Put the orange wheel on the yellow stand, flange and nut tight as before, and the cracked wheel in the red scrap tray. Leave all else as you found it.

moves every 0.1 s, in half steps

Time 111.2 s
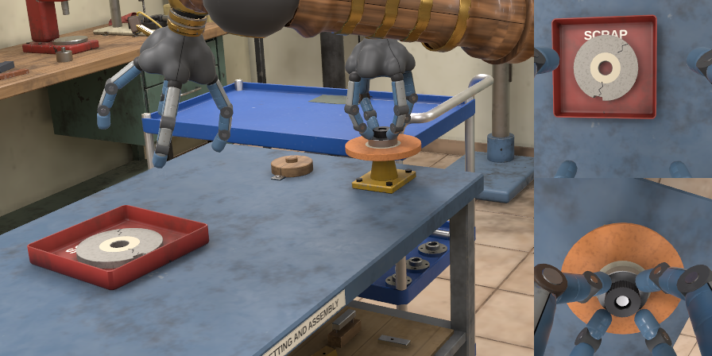C518 R544615675500600500548500412039t500471679i530500679m500530679r470500679e645544704 L445591606468593516495482598169t500594679i595500679m500406679r406500679e491523493

R502498501500476500500t500510496i484500493m500484493r516500493
R502498499500494500500t500501500i500501500m500496500r504500500
R504498499500504500500t500498501i503500502m500502502r498500501
R504498499500538500500t500506497i490500495m500492496r510500495e495492497
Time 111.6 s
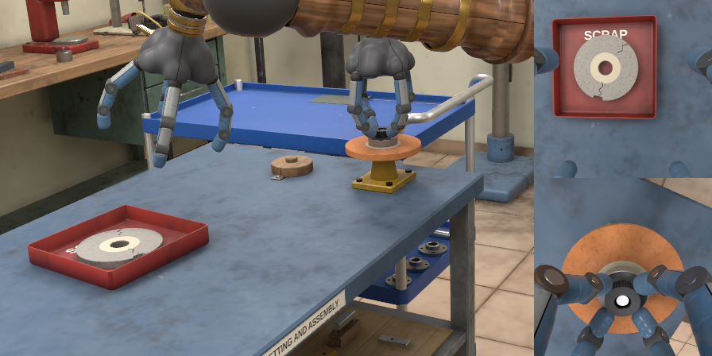C518 R544615675500600500549500413037t500471679i529500679m500528679r472500679e645544704 L445591606468593516495482598169t500594679i595500679m500406679r406500679e491523493

R502500499500576500500t500516491i476500487m500478487r524500486
R502498501500592500500t500522488i470500482m500471482r530499481
R504498501500594500500t500521488i470500481m499472482r530498481e498498499
R504496499500596500500
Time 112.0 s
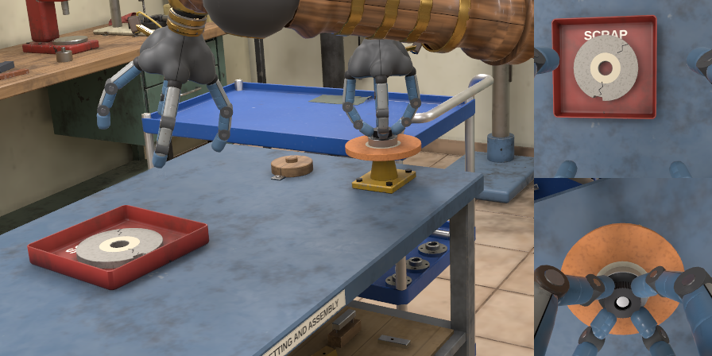C518 R544616675500600500492500400031t500474677i526500677m501525676r475502677e645543704 L445591606468593516495482598169t500594679i595500679m500406679r406500679e492523493

R504496499500596500500e491496496
R504496499500594500500i471501482
R504496499500594500500e495494497
R504496499500594500500
